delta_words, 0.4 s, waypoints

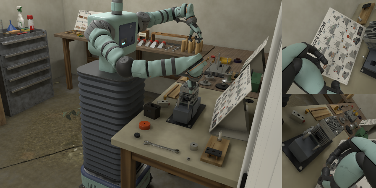R 247 476 1082, 1 100 0, 30 0 95, 4, tips 15 27 90, 15 49 91, 5 38 53. L 330 331 1510, -1 100 0, -61 0 79, 25, tips 14 -14 91, 13 -65 92, 5 -37 62. Base. Camera 694, 1 41 91, 100 -3 0

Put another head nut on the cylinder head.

R left 1 up 1 away 1 tipaway 0 close 4t501507497i501493496m500500500 L up 1 tipaway 0 open 1t500500500i500500500m500500499 B499499508
